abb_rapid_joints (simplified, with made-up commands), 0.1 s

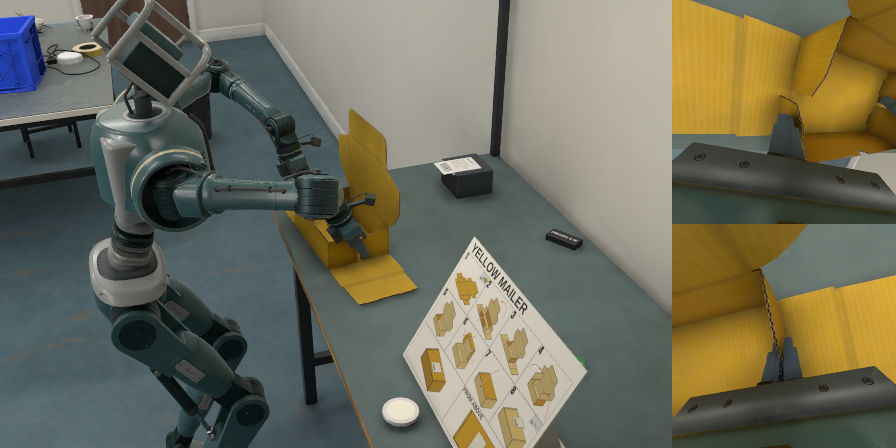R joints 99 39 -122 114 -124 57 86, 483 -156 28, 44 2 -90, 5 -100 0, 2. L joints 92 49 -107 118 -98 54 73, 420 116 58, 16 -34 -93, 1 -94 34, 0. Torso joints 368. Base. Camera -84 -1726 1090, 26 82 -51, 94 -33 -4
T_ROB_R: MoveAbsJ [99.0,39.3,-122.2,114.0,-123.9,57.5,85.7], v10, fine, tool0;
T_ROB_R: g_MoveTo 2.4;
T_ROB_L: MoveAbsJ [91.9,49.4,-106.6,118.2,-98.4,54.2,72.6], v10, fine, tool0;
T_ROB_L: g_MoveTo 0.0;
Set_torso [368.2];
Set_base [0.0,0.0,0.0];

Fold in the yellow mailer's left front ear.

T_ROB_R: MoveAbsJ [97.9,39.2,-122.6,113.9,-126.9,56.9,87.3], v50, fine, tool0;
T_ROB_R: g_MoveTo 0.0;
T_ROB_L: MoveAbsJ [91.9,39.8,-104.9,112.3,-94.6,58.6,76.1], v400, fine, tool0;
T_ROB_L: g_MoveTo 0.1;
Set_base [0.0,0.1,0.0];
